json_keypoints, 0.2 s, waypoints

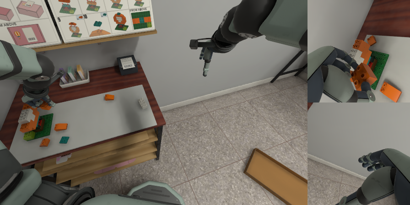R 550 -116 1104, 0 0 -100, 100 0 0, 81, tips 13 -10 103, 18 89 104, 3 90 105, -11 90 102. L 384 498 960, -1 1 -100, 2 -100 -1, 17, tips 14 -19 91, 14 -58 92, 5 -38 53, -8 -36 47. Base. Camera 128 11 1398, 60 8 -79, 14 -99 0
{"right": {"points": [550.2, -115.8, 1223.9, 499.6, -115.9, 1104.0, 600.2, -115.9, 1103.8], "thumb": [12.5, -10.3, 103.3], "index": [17.8, 89.0, 104.3], "middle": [3.3, 89.6, 105.3], "ring": [-10.6, 89.9, 102.2]}, "left": {"points": [384.7, 497.4, 1079.6, 384.0, 480.0, 959.4, 383.4, 516.5, 959.7], "thumb": [14.1, -18.8, 90.9], "index": [14.2, -58.1, 91.9], "middle": [5.4, -37.8, 52.9], "ring": [-8.2, -35.7, 46.7]}, "base": [0.0, 0.0, 0.000]}

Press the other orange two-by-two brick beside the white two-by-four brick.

{"right": {"points": [549.8, -115.9, 1224.1, 499.3, -115.8, 1104.2, 599.9, -115.8, 1104.0]}, "left": {"points": [347.5, 538.5, 1076.3, 348.4, 528.6, 956.2, 343.7, 549.6, 956.4], "thumb": [15.0, -31.4, 86.2], "index": [16.4, -45.1, 86.0], "middle": [5.4, -37.3, 53.6], "ring": [-8.2, -35.2, 47.1]}}
